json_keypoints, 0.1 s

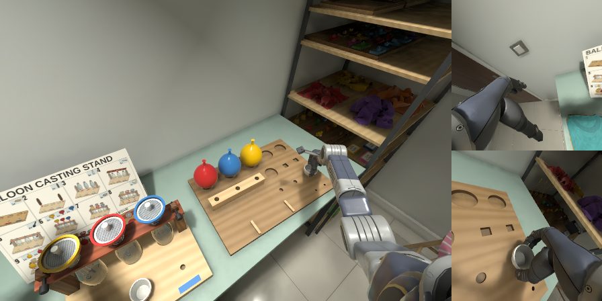R 644 -475 855, 0 0 -100, 90 -44 0, 53, tips 15 11 125, 24 79 125, 6 79 125, -10 40 62, -21 39 56. L 162 683 1245, 0 0 -100, -60 -80 0, 96, tips 15 12 123, 21 -106 124, 4 -106 125, -13 -107 122, -28 -104 102. Base. Camera 115 -10 1547, 71 -9 -70, -13 -99 0
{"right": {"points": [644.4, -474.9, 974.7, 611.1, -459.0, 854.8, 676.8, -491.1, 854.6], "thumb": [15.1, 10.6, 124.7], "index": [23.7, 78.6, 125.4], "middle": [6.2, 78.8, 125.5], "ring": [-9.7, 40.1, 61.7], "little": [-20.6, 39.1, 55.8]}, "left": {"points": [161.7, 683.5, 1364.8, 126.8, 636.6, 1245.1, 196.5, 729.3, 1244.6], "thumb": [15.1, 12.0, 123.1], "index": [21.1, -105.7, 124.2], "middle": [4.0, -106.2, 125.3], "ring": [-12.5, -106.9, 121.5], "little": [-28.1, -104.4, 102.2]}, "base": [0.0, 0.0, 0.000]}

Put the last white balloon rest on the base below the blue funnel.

{"right": {"points": [641.1, -470.0, 992.0, 614.4, -457.2, 872.1, 667.0, -483.0, 872.0], "thumb": [15.9, 25.2, 122.8], "index": [22.7, 69.7, 124.4], "middle": [6.2, 70.8, 123.4], "ring": [-9.7, 40.1, 58.7], "little": [-20.0, 39.1, 54.5]}, "left": {"points": [161.7, 683.7, 1364.7, 126.7, 636.8, 1245.0, 196.4, 729.5, 1244.5]}}
